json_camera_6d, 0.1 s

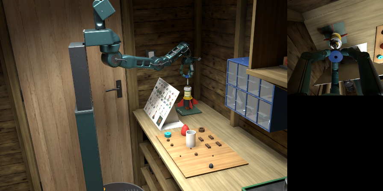R 340 -157 2039, 5 94 33, -49 31 -81, 34, tips 0 -23 152, 23 13 152, -23 13 152. Base. Camera 1627, -5 -95 -32
{"arm": {"position": [0.340, -0.157, 2.039], "rotation": [0.870, 0.118, -0.479, -0.491, 0.309, -0.814], "gripper": 0.034, "thumb": [0.000, -0.023, 0.152], "index": [0.023, 0.013, 0.152], "middle": [-0.023, 0.013, 0.152]}, "base": [0.000, 0.000, 0.000]}

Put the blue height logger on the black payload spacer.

{"arm": {"position": [0.341, -0.152, 2.041], "rotation": [0.870, 0.125, -0.477, -0.491, 0.305, -0.816], "gripper": 0.019, "thumb": [0.000, -0.013, 0.148], "index": [0.010, 0.006, 0.146], "middle": [-0.010, 0.006, 0.146]}, "base": [0.000, 0.000, 0.000]}
